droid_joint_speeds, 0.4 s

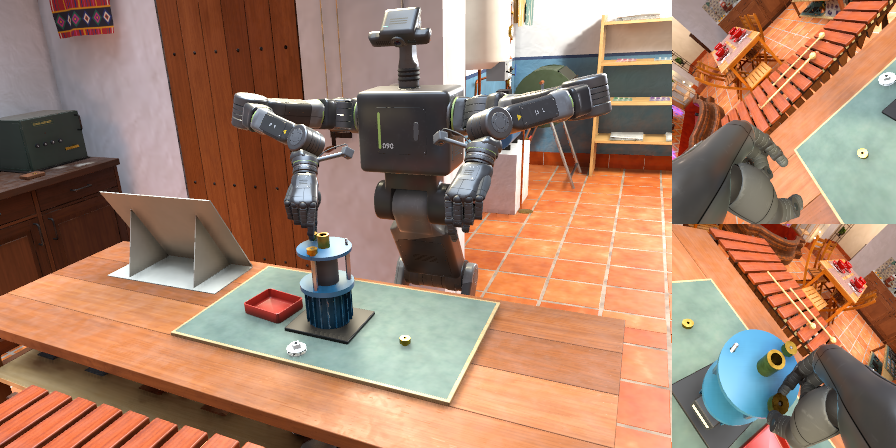R joints 102 28 -105 96 69 -56 56, 537 -42 1071, 0 -1 -100, 93 38 0, 9, tips 16 30 124, 15 64 125, 6 45 64, -10 41 57, -22 41 52. L joints 117 60 -117 99 83 -53 34, 534 312 1113, 0 0 -100, -99 15 0, 21, tips 14 -22 124, 15 -73 126, 6 -43 73, -10 -41 66, -21 -39 59. Torso joints 378. Base. Camera 1572 613 1519, -82 -47 -33, -47 88 -7

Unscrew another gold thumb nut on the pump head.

[-0.03, -0.15, 0.08, 0.06, -0.35, -0.57, 1.00, 0.87, 0.001, -0.025, 0.005, -0.003, 0.025, 0.005, 0.000, -0.002, 0.004, 0.003, -0.001, 0.000, 0.000, 0.000, 0.000, 0.01, 0.00, 0.00, 0.00, 0.01, -0.01, 0.00, 0.78, 0.000, 0.000, 0.000, 0.000, 0.000, 0.000, 0.000, 0.000, 0.000, 0.000, 0.000, 0.000, 0.000, 0.000, 0.000, -0.003, 0.000, 0.000, 0.000]
